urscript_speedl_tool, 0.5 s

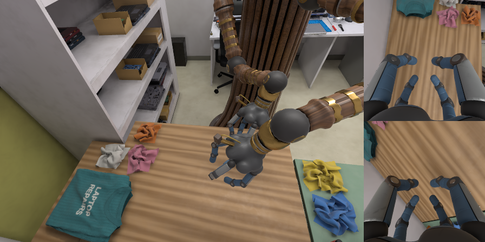R 187 700 493, -39 88 -25, 91 33 -27, 49, tips 0 -35 179, 34 0 179, 0 34 179, -35 0 179. L 68 601 299, -53 85 6, -52 -38 77, 59, tips 0 39 179, 40 0 179, 0 -39 179, -40 0 179. Base. Camera 1699, -8 74 66, 99 11 0

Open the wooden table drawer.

speedl(in_tool([0.062, -0.109, 0.036, -0.01, -0.11, 0.18]), a=5) # right
rq_move(178) # right
set_thumb([0.000, -0.010, 0.000]) # right
set_index([0.008, 0.001, 0.000]) # right
set_middle([0.000, 0.009, 0.000]) # right
set_ring([-0.010, 0.000, 0.000]) # right
speedl(in_tool([0.000, 0.000, 0.000, 0.00, 0.00, 0.00]), a=5) # left
rq_move(177) # left
set_thumb([0.000, 0.000, 0.000]) # left
set_index([0.000, 0.000, 0.000]) # left
set_middle([0.000, 0.000, 0.000]) # left
set_ring([0.000, 0.000, 0.000]) # left
set_base([0.000, 0.000, 0.000])
